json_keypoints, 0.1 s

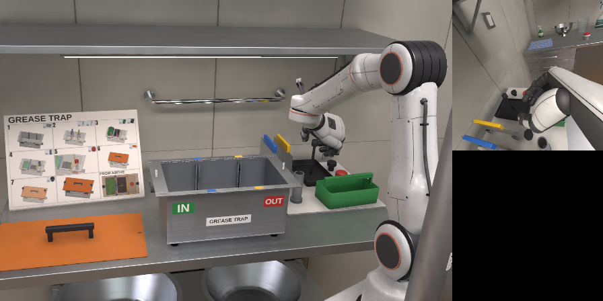R 642 -315 223, 69 -26 -68, -41 -91 -6, 30, tips 22 39 176, 30 90 178, 6 91 178, -18 92 173, -39 97 155. Base. Camera -352 786 761, 74 -55 -38, -58 -81 5
{"arm": {"points": [559.7, -283.1, 304.0, 652.2, -292.3, 224.2, 631.7, -337.3, 221.0], "thumb": [21.8, 39.5, 176.3], "index": [29.7, 90.1, 178.1], "middle": [5.9, 90.6, 177.8], "ring": [-17.6, 92.1, 172.7], "little": [-39.1, 97.3, 155.3]}, "base": [0.0, 0.0, 0.000]}

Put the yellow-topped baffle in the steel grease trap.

{"arm": {"points": [599.3, -285.7, 302.1, 689.0, -296.7, 220.4, 672.8, -335.0, 218.4], "thumb": [21.8, 49.5, 174.3], "index": [29.7, 85.1, 176.1], "middle": [5.9, 88.6, 176.8], "ring": [-17.6, 92.0, 172.7], "little": [-39.1, 95.1, 155.3]}}
